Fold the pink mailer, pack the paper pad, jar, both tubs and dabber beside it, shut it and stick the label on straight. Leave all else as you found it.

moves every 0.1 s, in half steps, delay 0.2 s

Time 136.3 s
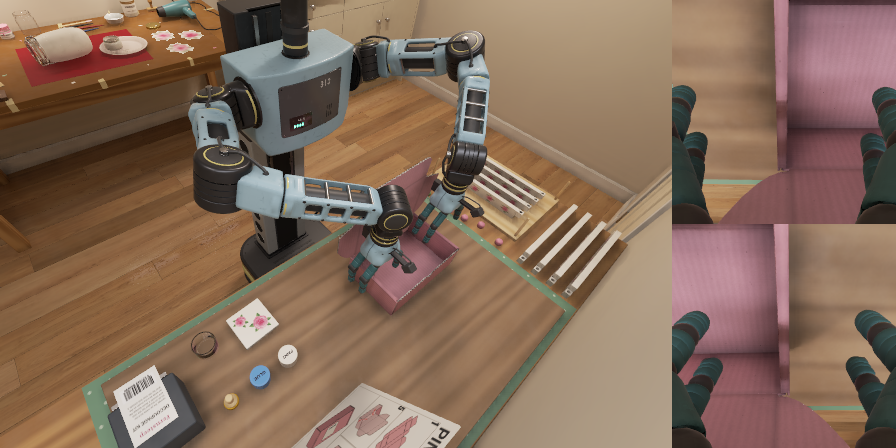C551 R531667354500600500423500436095t519443631i519554631m481555631r481446630e456596353 L577666392500600500424500435112t519566631i519434631m481434631r481566631e585588465

hold
R484500492500508500500t500501500i500498500m500498500r500502500 L498486504500494502500t500490500i500509500m500509500r500490500
R452500470500524500500t500506502i500490503m500490503r500510503 L498454506498480506500t500488500i500512500m500512500r500488500
R418502448500542500500t500502501i500498501m500498501r500502501 L498420508494462512500t500489500i500511500m500511500r500488500
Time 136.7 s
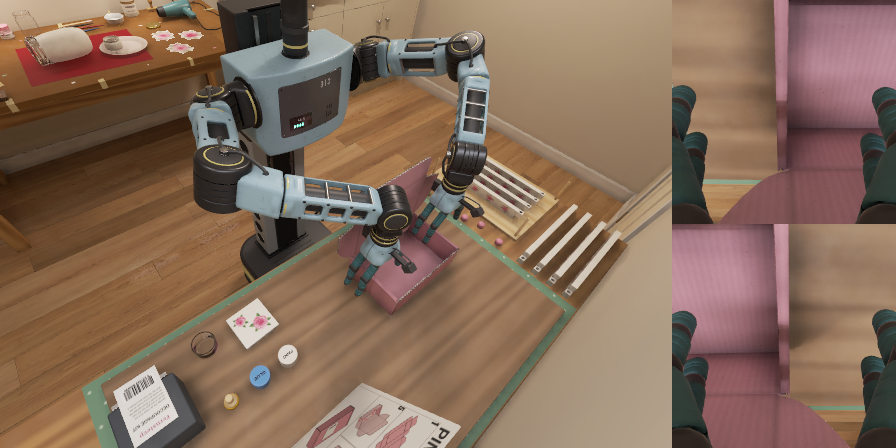C551 R531667354500600500423500436112t519434631i519566631m481566631r481434631e456596353 L577666392500600500424500435112t519566631i519434631m481434631r481566631e585588465

R398502440500558500500t500506502i500490503m500490503r500510503 L498398510492444518500t500489500i500510500m500510500r500489500
R392502442500566500500t500499499i500501499m500501499r500499499 L498392510490434522500t500488500i500511500m500511500r500489500
R392502446500570500500t500505501i500491502m500491502r500509502 L500396512490430524500t500489500i500511500m500511500r500489500e504468548
R390504450500574500500t500511502i500482502m500483502r500518502 L500402512490432526500t500489500i500510500m500510500r500489500e502470546
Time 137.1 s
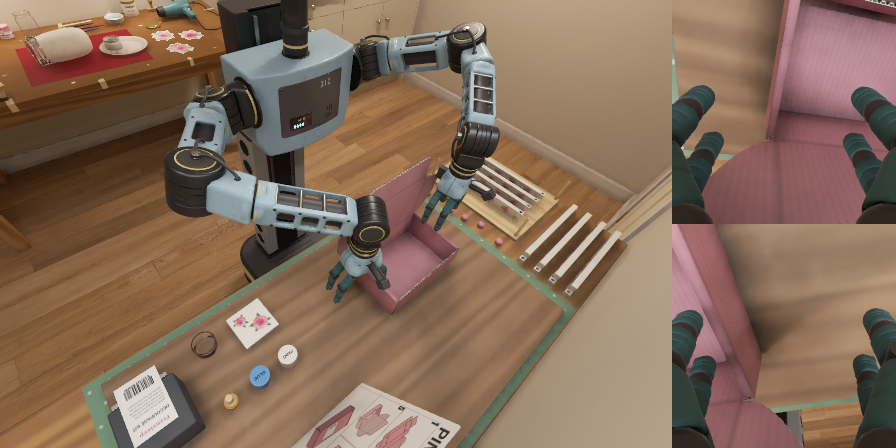C551 R518667345500600500410500457103t519439633i519559633m481559634r481441633e445597351 L577653393493600495441492420086t519550631i519448632m481448632r481552631e586584470

R382504454500578502500t500498499i500503499m500503499r500497499 L500406514492434524500t500489500i500510500m500510500r500489500
R378502460500580502500t500502500i500497500m500497500r500504500 L498406520492434524500t500488500i500511500m500511500r500489500
R376504466500578502500t500492497i500513496m500512496r500487496e396510524 L496404532490430524500t500488500i500511500m500511500r500489500
R378504474500576502500e400512530 L496412548490428526500t500488500i500511500m500511500r500488500
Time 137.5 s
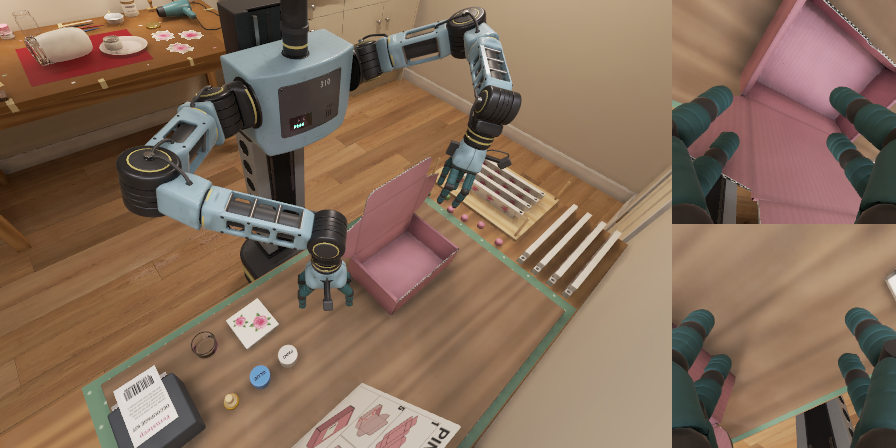C551 R502668337501600500400501493088t519446634i519549635m481550635r481451635e428598351 L577639395484598486474482405063t519538631i519458632m481459632r481540631e587579479

R380504482500574502500 L494434568490430526500t500494500i500512500m500512500r500488500
R382502488500572502500 L492462582492432526500t500494499i500512499m500512499r500489499
R382502494500572502500 L490492590492434524500i500507499m500506499r500494499
R392504498500566502500 L490516588492436524500t500498499i500503499
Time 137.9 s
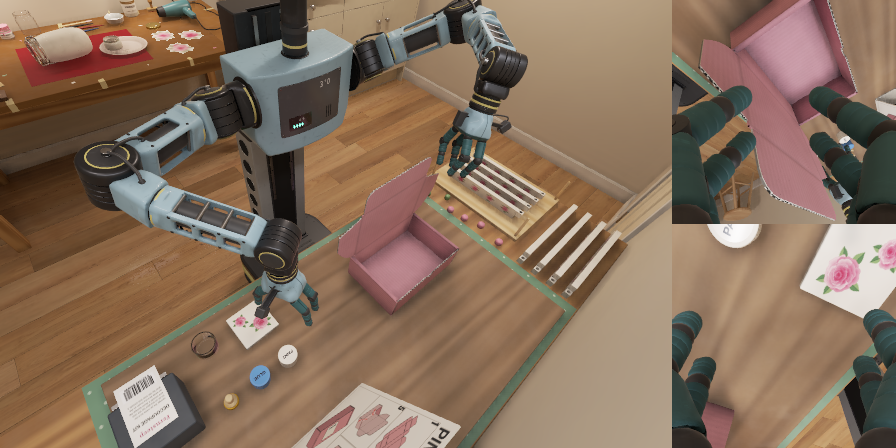C551 R479669331501600500409501542107t519438631i519561631m481561631r481439631e409600356 L576623403479593470523475406035t519524631i519473632m481473632r481526632e587576493

R418502500500550502500 L490540576492438522500t500494499i500508498m500508498r500492498
R448502502500532502500 L492550560494446520500t500499500i500502500m500502500r500498500
R476500502 L494546538496460516500t500494498i500510497m500510497r500490497
R490500500 L496534522498474510500t500502501i500499501m500499501r500502501
